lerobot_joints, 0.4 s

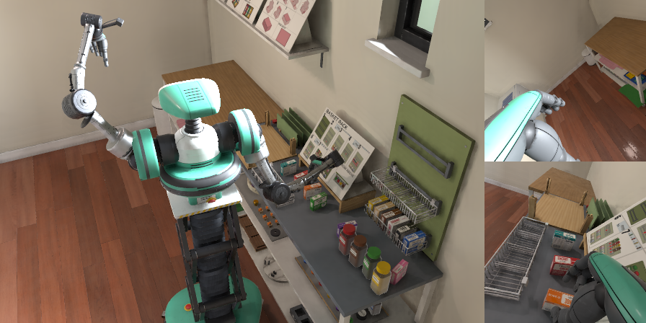R joints -24 11 82 97 67 -99 -52, 87 -562 145, 5 32 -95, 99 -15 0, 27, tips 15 18 125, 15 76 126, 6 44 74, -10 40 66, -22 39 59. L joints -6 141 48 75 125 -92 23, 393 268 793, 0 0 -100, -100 0 0, 96, tips 15 12 123, 21 -106 124, 4 -106 125, -13 -107 122, -28 -104 102. Torso joints 436. Base. Camera -1457 252 1543, 77 -23 -60, -32 -95 -4
{"right_j1.pos": -23.7, "right_j2.pos": 10.6, "right_j3.pos": 81.6, "right_j4.pos": 96.6, "right_j5.pos": 66.9, "right_j6.pos": -98.9, "right_j7.pos": -52.3, "right_grip.pos": 28, "right_thumb_x.pos": 14.6, "right_thumb_y.pos": 17.9, "right_thumb_z.pos": 124.5, "right_index_x.pos": 15.1, "right_index_y.pos": 75.7, "right_index_z.pos": 125.8, "right_middle_x.pos": 6.4, "right_middle_y.pos": 43.6, "right_middle_z.pos": 74.1, "right_ring_x.pos": -9.9, "right_ring_y.pos": 40.2, "right_ring_z.pos": 66.0, "right_little_x.pos": -21.7, "right_little_y.pos": 39.3, "right_little_z.pos": 59.3, "left_j1.pos": -6.2, "left_j2.pos": 141.1, "left_j3.pos": 47.7, "left_j4.pos": 74.5, "left_j5.pos": 125.4, "left_j6.pos": -91.9, "left_j7.pos": 22.9, "left_grip.pos": 100, "left_thumb_x.pos": 15.0, "left_thumb_y.pos": 12.0, "left_thumb_z.pos": 123.1, "left_index_x.pos": 21.1, "left_index_y.pos": -105.7, "left_index_z.pos": 124.2, "left_middle_x.pos": 4.0, "left_middle_y.pos": -106.2, "left_middle_z.pos": 125.3, "left_ring_x.pos": -12.6, "left_ring_y.pos": -106.9, "left_ring_z.pos": 121.5, "left_little_x.pos": -28.2, "left_little_y.pos": -104.4, "left_little_z.pos": 102.2, "t1.pos": 435.9, "forward.pos": 0.0, "left.pos": 0.0, "turn_left.pos": 0.0}

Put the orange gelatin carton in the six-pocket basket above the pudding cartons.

{"right_j1.pos": -22.4, "right_j2.pos": 17.4, "right_j3.pos": 76.5, "right_j4.pos": 84.5, "right_j5.pos": 66.8, "right_j6.pos": -96.8, "right_j7.pos": -61.5, "right_grip.pos": 28, "right_thumb_x.pos": 14.9, "right_thumb_y.pos": 18.0, "right_thumb_z.pos": 124.3, "right_index_x.pos": 15.1, "right_index_y.pos": 75.0, "right_index_z.pos": 125.3, "right_middle_x.pos": 5.7, "right_middle_y.pos": 43.7, "right_middle_z.pos": 73.9, "right_ring_x.pos": -10.3, "right_ring_y.pos": 40.3, "right_ring_z.pos": 65.8, "right_little_x.pos": -21.4, "right_little_y.pos": 38.9, "right_little_z.pos": 59.3, "left_j1.pos": -6.1, "left_j2.pos": 141.0, "left_j3.pos": 47.7, "left_j4.pos": 74.7, "left_j5.pos": 125.3, "left_j6.pos": -91.9, "left_j7.pos": 22.9, "left_grip.pos": 100, "left_thumb_x.pos": 15.0, "left_thumb_y.pos": 12.0, "left_thumb_z.pos": 123.1, "left_index_x.pos": 21.1, "left_index_y.pos": -105.7, "left_index_z.pos": 124.2, "left_middle_x.pos": 4.0, "left_middle_y.pos": -106.2, "left_middle_z.pos": 125.3, "left_ring_x.pos": -12.6, "left_ring_y.pos": -106.9, "left_ring_z.pos": 121.5, "left_little_x.pos": -28.2, "left_little_y.pos": -104.4, "left_little_z.pos": 102.2, "t1.pos": 436.2, "forward.pos": -0.1, "left.pos": 0.0, "turn_left.pos": 0.0}
